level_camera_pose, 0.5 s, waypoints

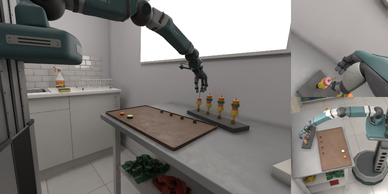R 350 92 870, 0 100 0, 87 -1 50, 30, tips 15 24 124, 24 70 125, 7 69 125. Base. Camera 257, 0 16 99, 100 -2 0
R587523468500600500587499550030t500500500i500500500m500500500 B500500500

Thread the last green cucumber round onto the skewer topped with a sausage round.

R569517462500600500585500552040t500495500i500505500m500505500
